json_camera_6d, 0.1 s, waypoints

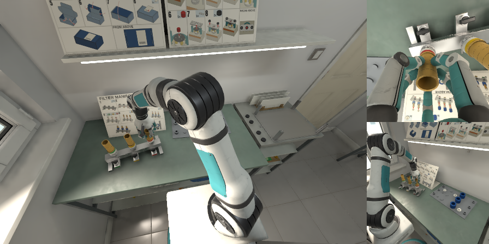R -213 69 799, 0 66 75, -69 -55 48, 31, tips 0 -23 147, 22 -7 146, 13 19 147, -14 19 146, -23 -8 147. Base. Camera 817, 0 -66 -75
{"arm": {"position": [-0.213, 0.069, 0.799], "rotation": [-0.728, 0.517, -0.451, -0.686, -0.546, 0.481], "gripper": 0.031, "thumb": [0.000, -0.023, 0.147], "index": [0.022, -0.007, 0.146], "middle": [0.013, 0.019, 0.147], "ring": [-0.014, 0.019, 0.146], "little": [-0.023, -0.008, 0.147]}, "base": [0.000, 0.000, 0.000]}

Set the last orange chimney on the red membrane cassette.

{"arm": {"position": [-0.213, 0.070, 0.799], "rotation": [-0.733, 0.509, -0.451, -0.680, -0.554, 0.479], "gripper": 0.042, "thumb": [0.000, -0.029, 0.147], "index": [0.028, -0.009, 0.146], "middle": [0.018, 0.024, 0.147], "ring": [-0.019, 0.024, 0.147], "little": [-0.029, -0.010, 0.147]}, "base": [0.000, 0.000, 0.000]}
